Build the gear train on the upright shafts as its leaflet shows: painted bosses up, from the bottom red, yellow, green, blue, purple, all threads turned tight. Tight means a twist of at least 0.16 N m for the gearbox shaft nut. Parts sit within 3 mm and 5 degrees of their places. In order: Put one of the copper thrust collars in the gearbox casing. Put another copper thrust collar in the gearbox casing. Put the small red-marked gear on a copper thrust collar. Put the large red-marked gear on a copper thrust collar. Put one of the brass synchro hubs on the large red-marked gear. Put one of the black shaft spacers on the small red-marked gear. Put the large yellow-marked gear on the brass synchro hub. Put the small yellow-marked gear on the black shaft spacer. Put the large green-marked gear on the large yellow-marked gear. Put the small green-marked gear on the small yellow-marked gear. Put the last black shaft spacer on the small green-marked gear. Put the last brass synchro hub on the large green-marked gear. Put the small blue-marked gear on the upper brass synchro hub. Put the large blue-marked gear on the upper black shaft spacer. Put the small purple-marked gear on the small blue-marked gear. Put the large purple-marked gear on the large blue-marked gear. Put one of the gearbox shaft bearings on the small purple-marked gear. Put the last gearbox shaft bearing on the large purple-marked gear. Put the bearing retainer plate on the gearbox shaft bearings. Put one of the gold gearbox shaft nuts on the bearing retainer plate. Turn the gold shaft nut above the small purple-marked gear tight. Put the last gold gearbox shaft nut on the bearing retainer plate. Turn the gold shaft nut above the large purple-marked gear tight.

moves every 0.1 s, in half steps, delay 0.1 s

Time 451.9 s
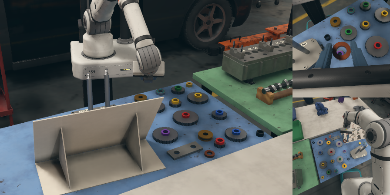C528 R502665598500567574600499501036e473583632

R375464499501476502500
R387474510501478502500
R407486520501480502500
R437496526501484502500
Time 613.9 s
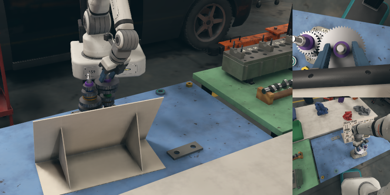C528 R463675613463585538571500570042e463561655

R544474487503500501500
R566474500503500503500
R585482525504500505500
R596496549506498506519
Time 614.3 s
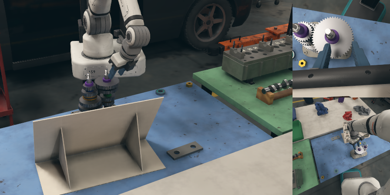C528 R475670612461584539571500570042e467562655

R594512563509498507500
R590526570509500507500
R582538577509502507500
R575546582509502507500
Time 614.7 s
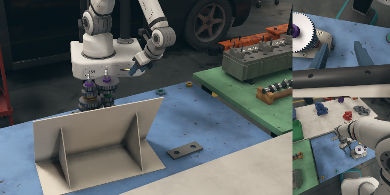C528 R495673627456579543570501571056e478564657

R569552582508500506500
R563558584508500506500
R559562583508502506500
R558566581506502506500
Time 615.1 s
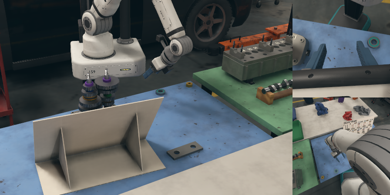C528 R509685645451573548570500571061e492570658

R555570580506500506500
R550570578508500504500
R538566567505502502500
R527558552503502503500
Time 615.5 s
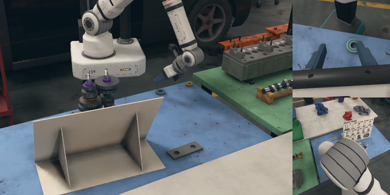C528 R520700662448569551570500571061e507580661

R515546537
R503534522502500499500
R498516511502500499500
R499504503
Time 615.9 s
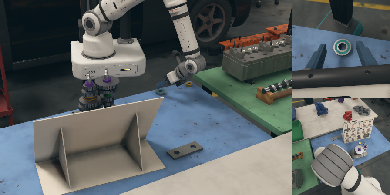C528 R523708669447567552570501571061e515588662

hold
hold
R492518507
R486538513
R486542513
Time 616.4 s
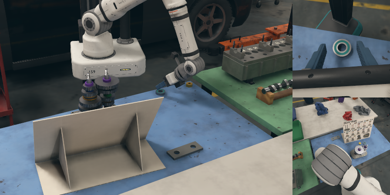C528 R522712670447567552570500571061e516589662

R489534510
R491526510
R494518508
R497510503
